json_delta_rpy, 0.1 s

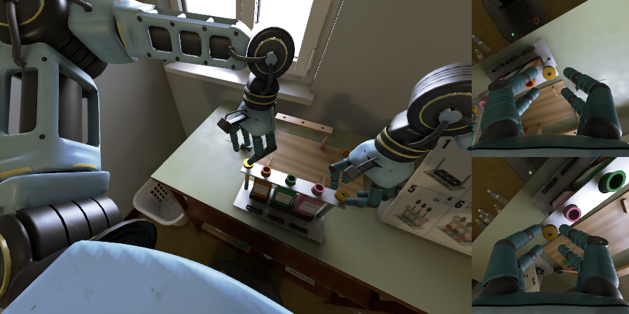R 390 -118 184, 0 0 -100, 62 78 0, 25, tips 19 -21 131, 19 21 131, -19 21 131, -19 -21 131. L 381 123 205, -6 5 -100, 43 90 2, 37, tips 19 27 132, 19 -26 131, -19 -26 131, -19 26 131. Base. Camera 122 34 508, 57 28 -77, 44 -90 0

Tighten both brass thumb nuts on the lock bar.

{"right": {"grip": 0.23}, "left": {"position": {"x": 0.2, "y": -0.3, "z": -4.4}, "rotation": {"roll": -0.4, "pitch": -1.0, "yaw": 3.8}}}
